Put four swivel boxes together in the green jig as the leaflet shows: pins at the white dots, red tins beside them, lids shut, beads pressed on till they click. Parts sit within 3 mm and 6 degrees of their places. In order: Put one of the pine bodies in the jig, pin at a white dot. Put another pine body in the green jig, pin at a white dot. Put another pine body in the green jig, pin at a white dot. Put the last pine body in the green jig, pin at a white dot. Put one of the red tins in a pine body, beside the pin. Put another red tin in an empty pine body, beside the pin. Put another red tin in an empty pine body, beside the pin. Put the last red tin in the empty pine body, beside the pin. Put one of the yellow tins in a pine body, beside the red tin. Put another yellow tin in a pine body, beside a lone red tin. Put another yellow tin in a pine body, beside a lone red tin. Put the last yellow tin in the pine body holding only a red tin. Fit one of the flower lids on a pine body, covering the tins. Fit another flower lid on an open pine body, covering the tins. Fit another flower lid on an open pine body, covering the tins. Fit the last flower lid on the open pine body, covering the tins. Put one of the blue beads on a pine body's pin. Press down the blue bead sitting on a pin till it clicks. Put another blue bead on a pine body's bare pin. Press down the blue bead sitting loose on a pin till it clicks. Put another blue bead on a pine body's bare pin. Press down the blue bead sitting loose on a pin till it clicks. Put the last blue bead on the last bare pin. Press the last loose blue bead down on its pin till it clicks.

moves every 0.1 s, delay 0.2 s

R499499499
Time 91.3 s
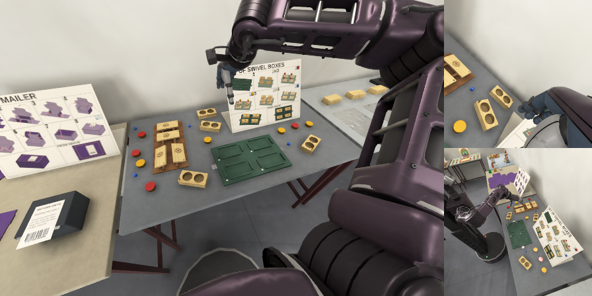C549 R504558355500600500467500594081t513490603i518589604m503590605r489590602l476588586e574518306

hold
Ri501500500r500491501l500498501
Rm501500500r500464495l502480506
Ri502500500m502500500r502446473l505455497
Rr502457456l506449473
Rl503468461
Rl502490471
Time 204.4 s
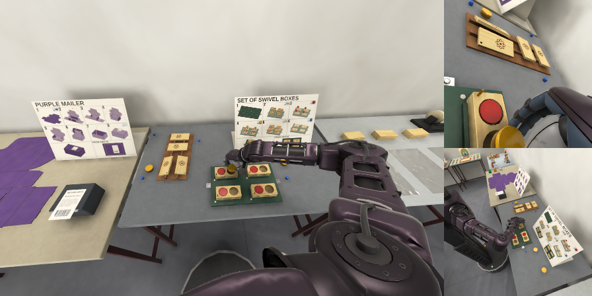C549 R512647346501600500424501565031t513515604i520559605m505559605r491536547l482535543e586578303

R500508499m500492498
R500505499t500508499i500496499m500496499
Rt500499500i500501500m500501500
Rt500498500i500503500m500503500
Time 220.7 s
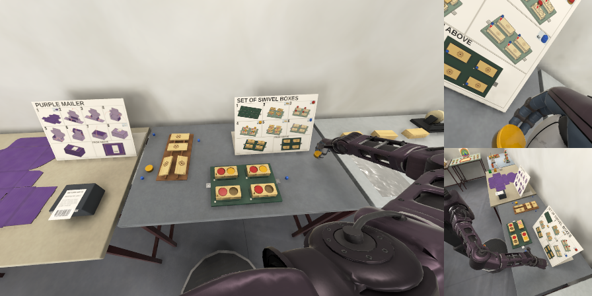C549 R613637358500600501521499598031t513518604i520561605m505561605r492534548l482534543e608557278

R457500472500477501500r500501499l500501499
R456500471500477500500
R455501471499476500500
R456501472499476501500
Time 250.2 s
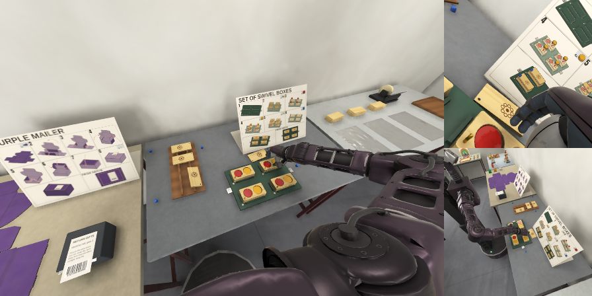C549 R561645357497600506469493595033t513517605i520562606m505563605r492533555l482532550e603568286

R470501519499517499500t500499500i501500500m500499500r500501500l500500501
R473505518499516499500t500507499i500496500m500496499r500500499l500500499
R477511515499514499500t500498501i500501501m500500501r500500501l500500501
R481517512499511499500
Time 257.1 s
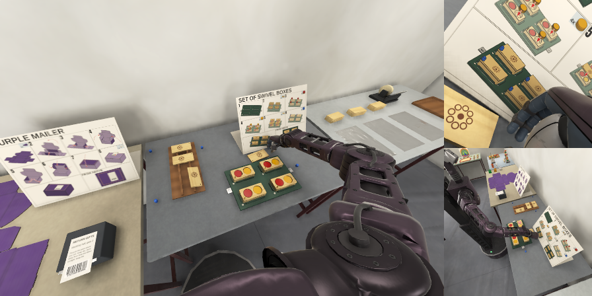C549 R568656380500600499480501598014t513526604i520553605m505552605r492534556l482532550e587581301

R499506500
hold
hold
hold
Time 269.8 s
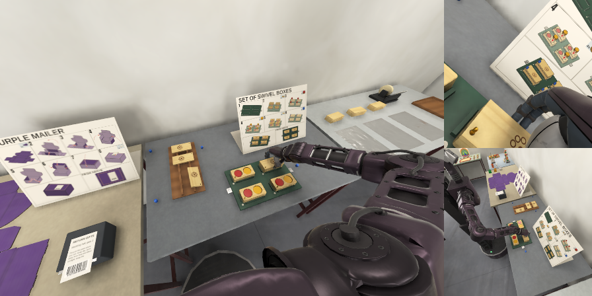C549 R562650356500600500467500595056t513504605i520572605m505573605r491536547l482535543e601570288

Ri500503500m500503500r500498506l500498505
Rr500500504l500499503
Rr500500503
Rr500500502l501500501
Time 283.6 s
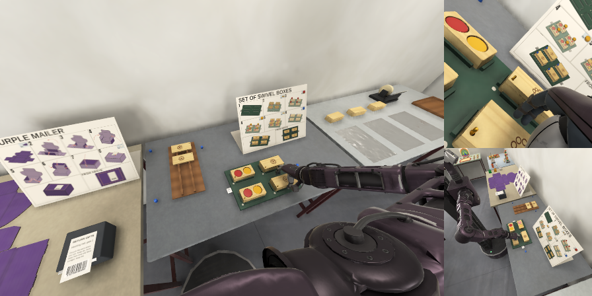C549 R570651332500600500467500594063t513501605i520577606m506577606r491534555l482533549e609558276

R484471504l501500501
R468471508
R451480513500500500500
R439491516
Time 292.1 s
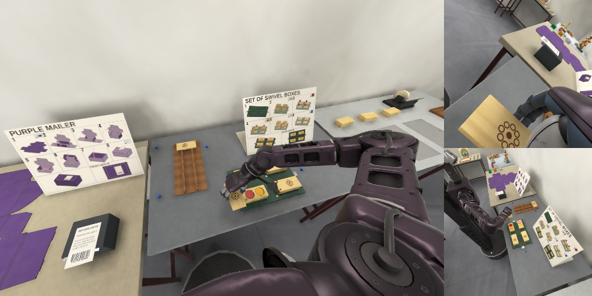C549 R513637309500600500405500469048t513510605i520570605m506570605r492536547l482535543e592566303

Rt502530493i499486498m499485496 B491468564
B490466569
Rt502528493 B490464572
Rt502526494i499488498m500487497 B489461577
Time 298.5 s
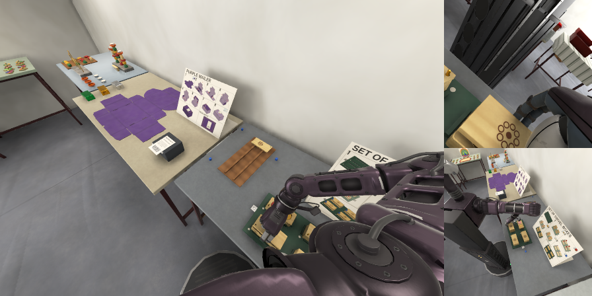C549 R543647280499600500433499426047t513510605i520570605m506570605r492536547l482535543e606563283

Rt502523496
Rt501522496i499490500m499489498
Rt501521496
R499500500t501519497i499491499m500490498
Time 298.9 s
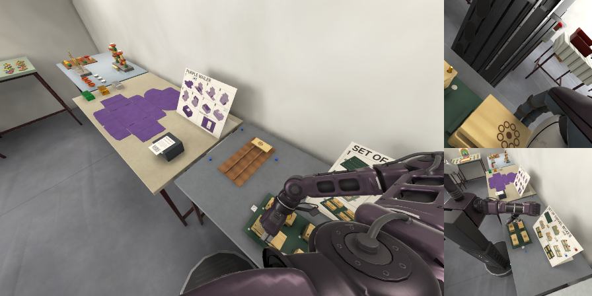C549 R543648280499600500433499426047t513510605i520570605m505570605r492536547l482535543e605563283

R499503500t501520497
R499506500t501522496i500490499m500489498
R499507500t501521496
R499506499t501516498i500493500m500492499
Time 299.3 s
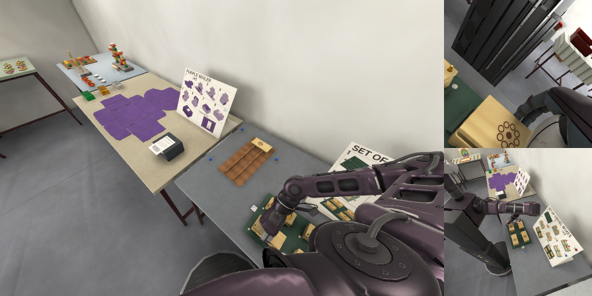C549 R543650280499600500433499426047t513510605i520570605m506570605r492536547l482535543e605564284

R499504499t500505500i499498500m500497500
Rt500499500i499501500m500501500
Rt500497500i499503500m500503500
Rt500495500i500505500m500505500
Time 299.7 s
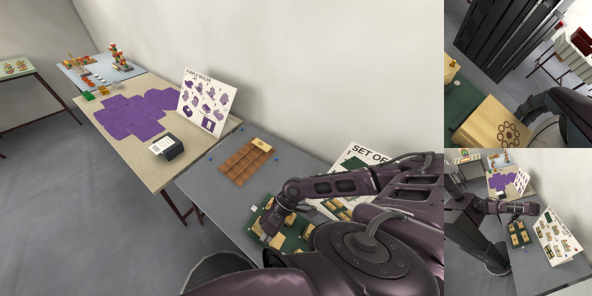C549 R543651280499600500433500426051t513508605i519572605m506572605r492536547l482535543e604565285

Rt500492500i500507500m500507500r500500503l500499503
Rt500494500i501503500m500504500r500499503
Rr500498506l500499503
Rr500499504
Rt500501500l501498503
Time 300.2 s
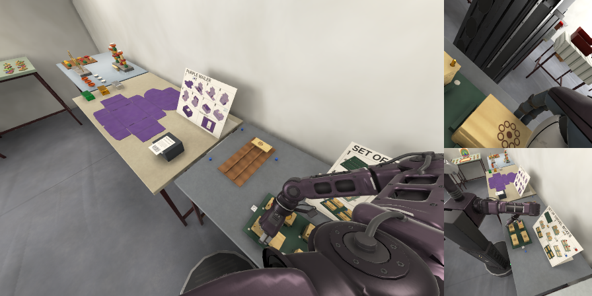C549 R543652280499600500433499426063t513502605i520577605m506577605r492535550l482534546e604565285

Rt500501500r500500502
Rl501499502
Rr500500502l500500501
R499498500r500500501l500500501
R499488500
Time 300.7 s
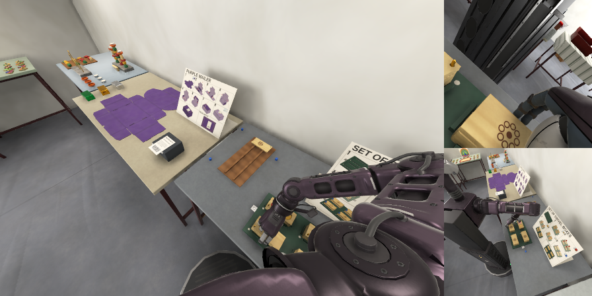C549 R543652280499600500433499426062t513502605i520576605m506577605r492534555l482533549e604565285

R499477502500501500500t500498500i500502500m499501500
R497472508500507500500
R495474516500514500500m500501500
R492480525500522500500
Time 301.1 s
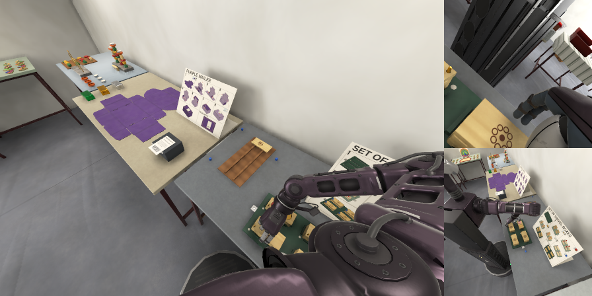C549 R543644282499600500430500428065t513501605i520578605m505578605r492534555l482532550e607561281

R490488531500527500500
R490494534500530500500
R490497536500531500500
R491499535500530500500
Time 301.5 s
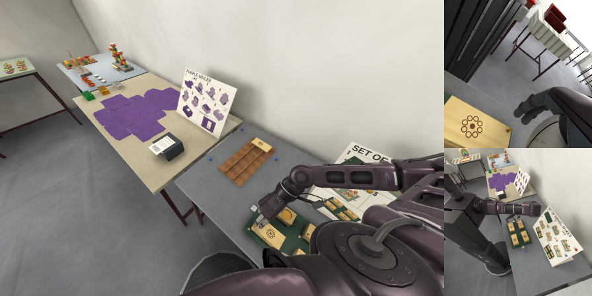C549 R540638292499600500411500454066t513500605i520578605m506578605r492534555l482532550e608558279

R494500535500530500500
R497500535501531500500
R500500534501531500500
R502500535501531500500
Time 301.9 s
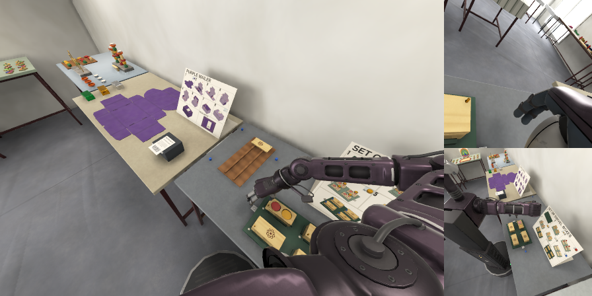C549 R537637307500600500400500497066t513500605i520578605m506578605r492534555l482532550e607559280

R503500535500531500500
R504500535500531500500
R505500535501531500500
R507501535501531499500
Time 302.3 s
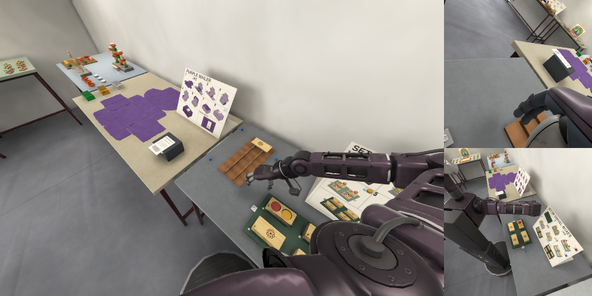C549 R539637324499600500412500547066t513500605i520578605m506578605r492534555l482532550e606560282

R508500534501531499500e494503512
R508500535501531499500
R509500535501530499500
R510501534500530499500
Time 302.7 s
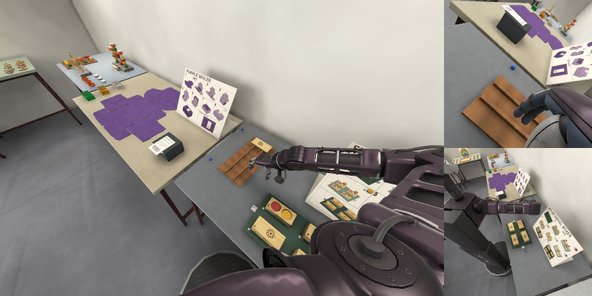C549 R542637339500600500441500581066t513500605i520578605m506578605r492534555l482532550e604561286

R510500535500531500500
R511500535501531500500
R511500535501531499500
R511500534500531499500
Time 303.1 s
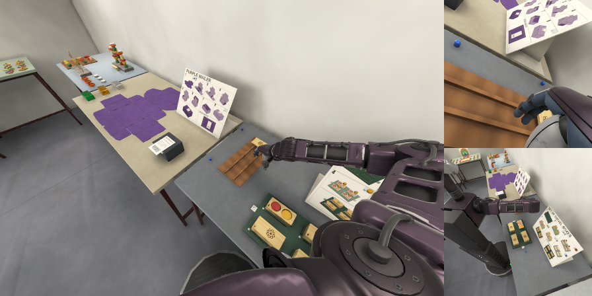C549 R546637352499600500477500597066t513500605i520578605m506578605r492534555l482532550e599564293

R511500534500531499500
R511501534500530499500e477507523
R510501534500530499500
R509502531500527498500
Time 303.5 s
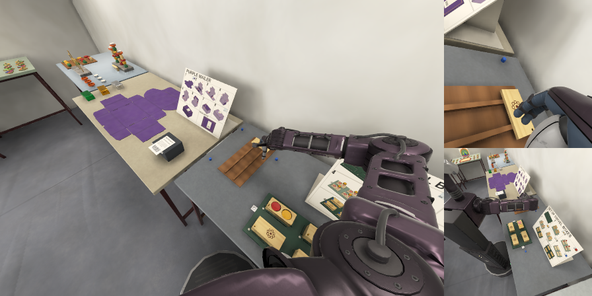C549 R552637367499600500522501598066t513500605i520578605m506578605r492534555l482532550e591568302

R509504527501525498500
R508507523501521499500
R506510518500517499500
R504513512500512499500
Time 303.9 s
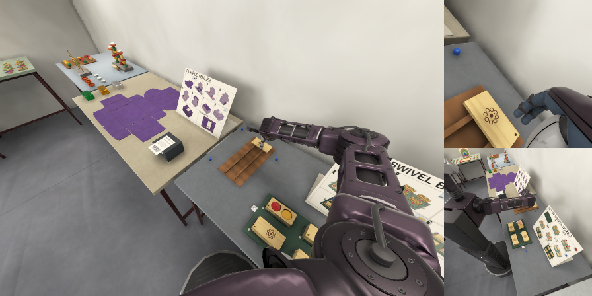C549 R556639381499600500560500580066t513500605i520578605m506578605r492534555l482532550e580572310

R502514507500507499500
R501509502500503499500
hold
hold
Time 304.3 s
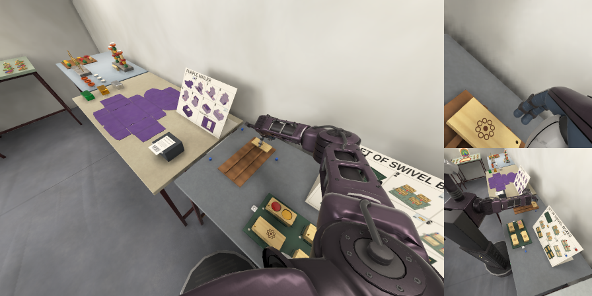C549 R558644385500600499569501572066t513500605i520578605m506578605r492534555l482532550e573576313

R499499499501500500500
hold
hold
hold
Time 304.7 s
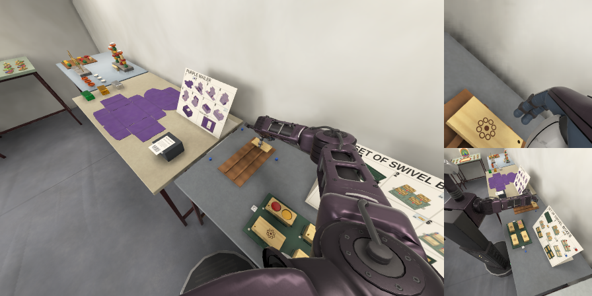C549 R558645385500600500570500572066t513500605i520578605m506578605r492534555l482532550e573576313

hold
R500499498
hold
hold
R500499499
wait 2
R500507508
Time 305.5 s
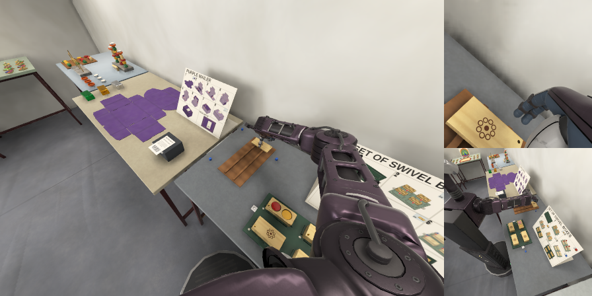C549 R558645385500600500570500572066t513500605i520578605m506578605r492534555l482532550e574576313

R500515516
R499520515
R499520508
R500518503
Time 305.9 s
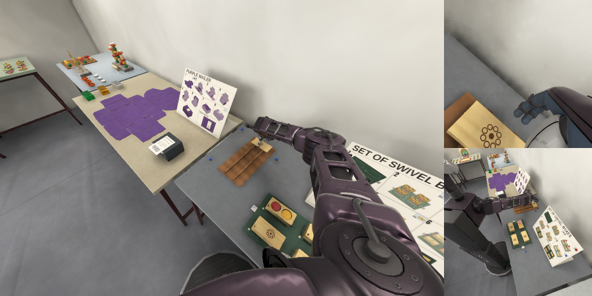C549 R558650390500600500570500572066t513500605i520578605m506578605r492534555l482532550e566579315

R500514500
hold
R499501499
hold
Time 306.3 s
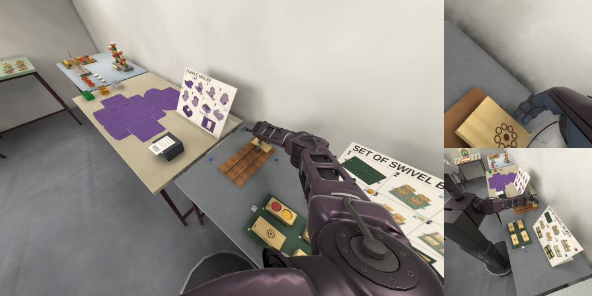C549 R558656391500600500570500572066t513500605i520578605m506578605r492534555l482532550e562583315

Rt500505500i500495500m500494500
Rt500511500i500489500m500489500
Rm500493500
Rt500503500i500496500m500495500
Rt500505500i499497500m500496500
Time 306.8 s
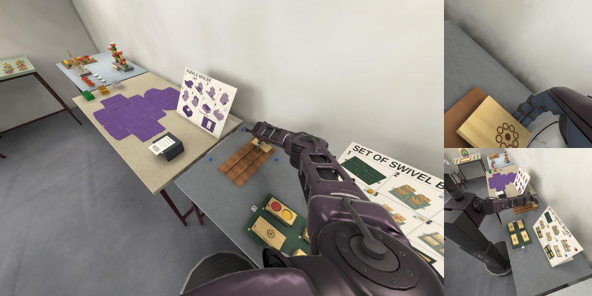C549 R558656391500600500570500572050t513508605i520570606m506570605r492534555l482532550e562583315

Rt501524496i499489498m499488497r500500498l500501499
Rt503540488i498480496m499481494l501500498
Rt504544485i498478496m499479493r500500497l501500498
Rt504542485i498477495m500477493l501500498
Rt503535490i499480497m500481495r500500498l500500498
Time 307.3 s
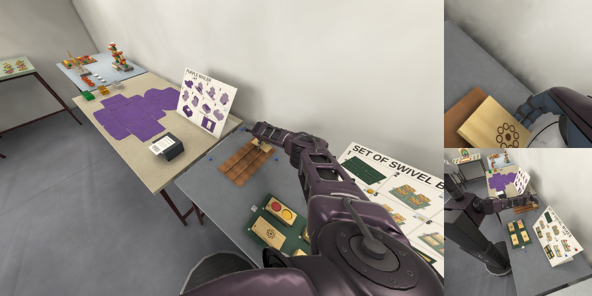C549 R558656391500600500570500572046t513510605i520568605m505568605r492534554l482533548e562583315

Rt501527494i499484498m500485497r500500498l500500498
Rt500519497i499489499m499489498r500500498l500500498
Rt500515498i499492499m499491498r500500498
R499497498t500509499i500494499m500494499r500500498l500501498
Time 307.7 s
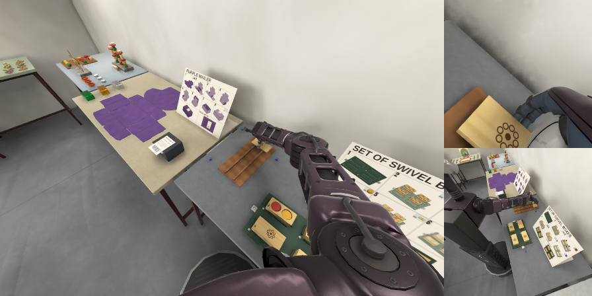C549 R558656391500600500570500572046t513509605i520568605m506568605r492534551l482533546e562583315

R499488498t500507499i500496499m500495499
R499477498t500507500i500497500m500496500r500501499e513485501
R498468495500495500500t501513499i500495500m500494499l500501500e523478498
R496465489499489500500t501520498i499491500m500491498r499501500
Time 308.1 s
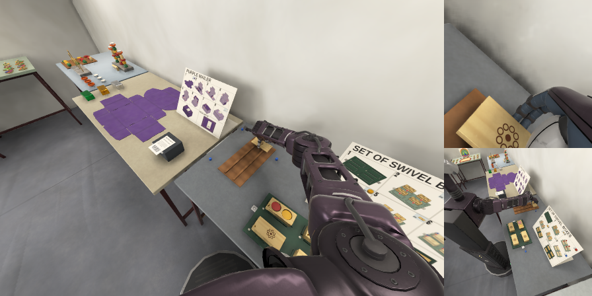C549 R558650391500600500569500572048t512507604i520568605m505568605r492534549l482534544e565580315

R495469481500482500500t502529494i499486498m500486496r499501500
R493477474500475500500t502530494i499486498m499485496r500501499
R491485470500470500500t502527495m499486497l500500499
R490491469499469500500t502524496i499488498m499488497
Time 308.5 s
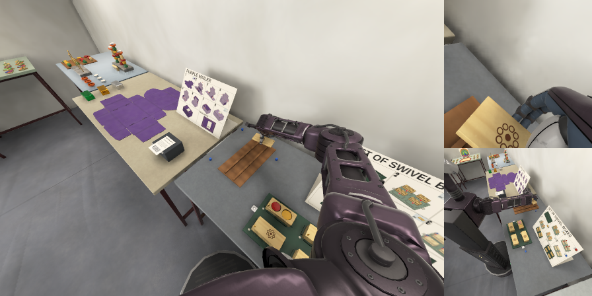C549 R556640384501600501550499587046t513509604i520568605m506568605r491535549l482535544e580572310

R490496469499469500500t502520497i499491499m500490498r500501499
R490498470499469501500t501516498i499493499m500492498l500501499
R490500469499468501500t501513499i499494500m500493499
R491500469500468500500t500512499i500495499m500494499
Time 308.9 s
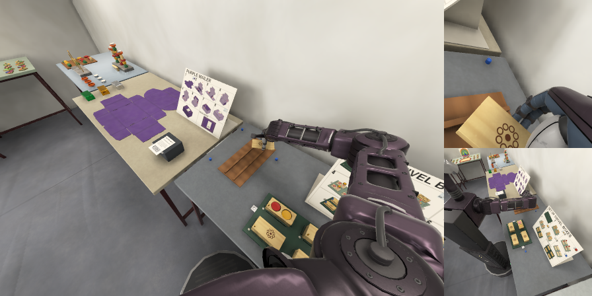C549 R552637372501600500507500600047t513508605i520568605m505568605r492536547l482535543e592568301

R491500469500468500500i500494499
R490500469500468501500t501517498i499492499m500492498
R490499469500468501500t501520497i499491499m499490498
R491499470500468500500
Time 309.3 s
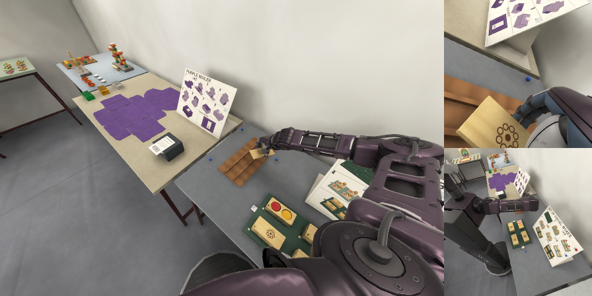C549 R548637357500600500456500590047t513508604i520568605m506568605r492536547l482536542e599564293

R492500470500468500500t501520497
R493500470499469500500t501519498
R494500470499468500500
R494500470500468501500t501518498m500491498
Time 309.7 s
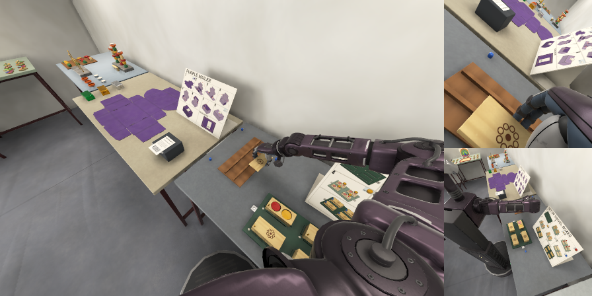C549 R545637346501600500425501566047t513508604i520568605m505568605r492536547l482536542e602562289

R496500470500468501500
R497499471500468500500t501517498
R499500471500468500500
R501500472499468500500i499492499
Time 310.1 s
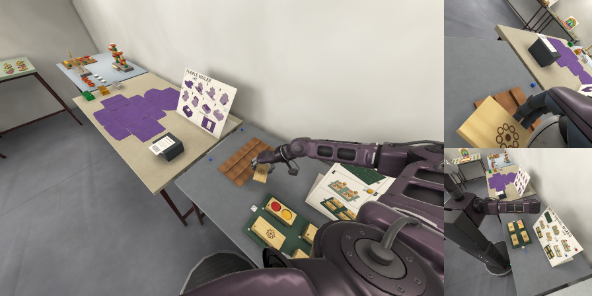C549 R544637334500600501403500524047t513508604i520568605m505568605r492536547l482536542e604561286

R504500472499467500500
R506500472499468500500
R510500473500469500500
R513501474500469500500t500519498
